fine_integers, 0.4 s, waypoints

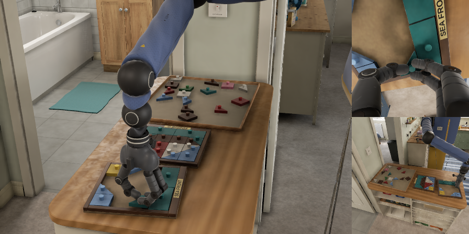R 717 191 31, 0 0 -100, -94 34 0, 2, tips 0 -14 158, 15 12 160, -15 10 160. Base. Camera 439 1244 777, 15 -90 -42, -99 -16 -2
71677,19054,3096,-18042,25649,-7,213,0,-1403,15792,1517,1153,15987,-1517,967,15950,0,0,0

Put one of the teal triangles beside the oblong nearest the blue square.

71537,19271,2072,-18002,25645,-15,0,0,-1263,15706,1517,973,15916,-1517,880,15920,2,5,1
